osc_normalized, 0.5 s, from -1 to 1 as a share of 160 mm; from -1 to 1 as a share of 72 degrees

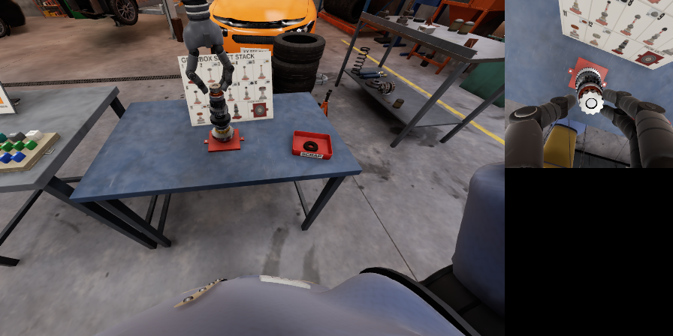R 731 90 256, 1 -3 -100, 37 -93 3, 43, tips 0 -34 176, 15 32 178, -15 32 178. Base. Camera 132 -7 525, 63 -4 -77, -6 -100 0

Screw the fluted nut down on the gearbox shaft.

[-0.009, -0.008, 0.000, 0.002, 0.002, 0.504, 0.79, 0.000, 0.135, -0.041, 0.000, -0.109, -0.024, 0.000, -0.101, -0.024, 0.000, 0.000, 0.000]
